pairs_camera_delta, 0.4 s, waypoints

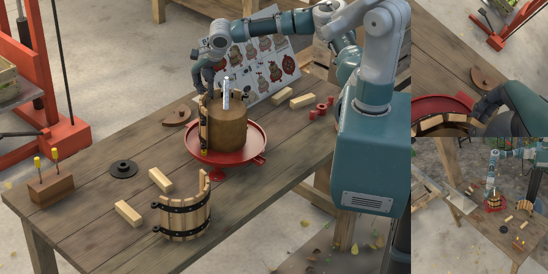R 6 -140 1956, 22 88 41, -68 -17 71, 6, tips 16 37 124, 24 58 125, 6 58 125, -10 43 56, -22 42 51. Base. Camera 1258, 0 -80 -59

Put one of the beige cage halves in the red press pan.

position x=+3 y=+1 z=-3 rotation rx=-0.2 ry=+0.1 rz=-0.1 grip=-6 thumb thumb_x=+2 thumb_y=+20 thumb_z=-8 index index_x=-2 index_y=-10 index_z=-4 middle middle_x=-1 middle_y=-8 middle_z=-3 ring ring_x=+0 ring_y=+0 ring_z=-1 little little_x=+1 little_y=-1 little_z=+1 | base forward=+0 left=+0 turn_left=+0.0
